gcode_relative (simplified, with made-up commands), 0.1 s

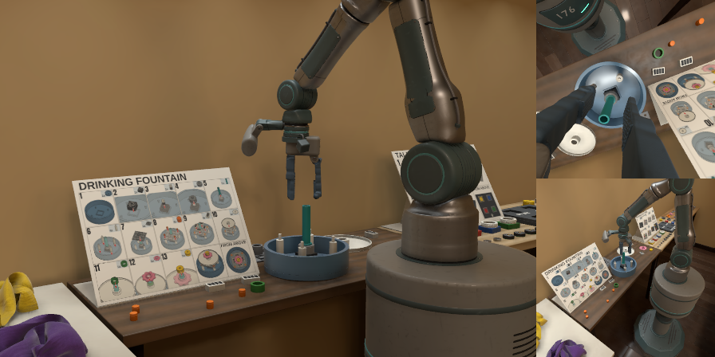R 433 18 210, 2 2 -100, 74 67 3, 47. Base. Camera -619 1073 470, 73 -67 -14, -68 -74 -1

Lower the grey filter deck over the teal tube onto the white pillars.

G91 G1 X6.0 Y-1.6 Z2.8 A0.0 B0.0 C3.9 S47.1
